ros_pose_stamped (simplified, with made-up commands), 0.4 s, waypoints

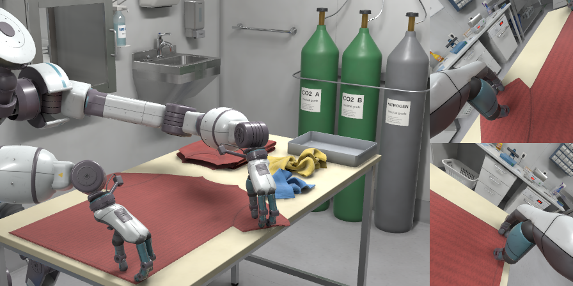R 959 -126 21, 0 0 -100, 99 12 0, 42, tips 22 26 152, 30 89 155, 6 89 154. L 993 332 21, 0 0 -100, -90 43 0, 42, tips 22 -26 153, 30 -89 155, 6 -89 154. Base. Camera 2039 -984 764, -65 70 -29, 73 68 0
right_pose: {position: {x: 0.9594, y: -0.1262, z: 0.0208}, orientation: {x: 0.662, y: 0.750, z: -0.001, w: 0.001}}
right_gripper: {position: 0.0419}
right_thumb: {thumb_x: 0.0216, thumb_y: 0.0264, thumb_z: 0.1525}
right_index: {index_x: 0.0297, index_y: 0.0887, index_z: 0.1548}
right_middle: {middle_x: 0.0060, middle_y: 0.0886, middle_z: 0.1543}
left_pose: {position: {x: 0.9928, y: 0.3318, z: 0.0213}, orientation: {x: 0.533, y: -0.846, z: 0.000, w: 0.000}}
left_gripper: {position: 0.0423}
left_thumb: {thumb_x: 0.0216, thumb_y: -0.0261, thumb_z: 0.1533}
left_index: {index_x: 0.0302, index_y: -0.0888, index_z: 0.1545}
left_middle: {middle_x: 0.0060, middle_y: -0.0888, middle_z: 0.1543}
base: {forward: 0.0000, left: 0.0000, turn_left: 0.000}

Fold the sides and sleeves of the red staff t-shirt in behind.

right_pose: {position: {x: 0.9556, y: -0.1269, z: 0.0161}, orientation: {x: 0.662, y: 0.750, z: -0.003, w: 0.000}}
right_gripper: {position: 0.0278}
right_thumb: {thumb_x: 0.0215, thumb_y: 0.0322, thumb_z: 0.1531}
right_index: {index_x: 0.0296, index_y: 0.0783, index_z: 0.1549}
right_middle: {middle_x: 0.0060, middle_y: 0.0802, middle_z: 0.1543}
left_pose: {position: {x: 0.9885, y: 0.3332, z: 0.0153}, orientation: {x: 0.533, y: -0.846, z: -0.004, w: 0.002}}
left_gripper: {position: 0.0277}
left_thumb: {thumb_x: 0.0215, thumb_y: -0.0332, thumb_z: 0.1533}
left_index: {index_x: 0.0301, index_y: -0.0805, index_z: 0.1545}
left_middle: {middle_x: 0.0061, middle_y: -0.0801, middle_z: 0.1543}
